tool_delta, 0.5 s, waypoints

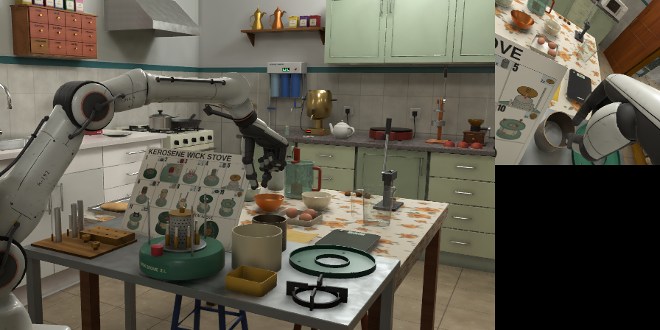R 39 278 1480, -1 100 -1, 73 1 69, 5, tips 22 47 176, 22 86 178, 9 62 105, -14 57 94, -30 55 84. Base. Camera 483, 0 15 99, 100 -1 0

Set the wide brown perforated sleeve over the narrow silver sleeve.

R496538536498502504501t500500500i500499500m500500500r500500499l500500500 B500500500
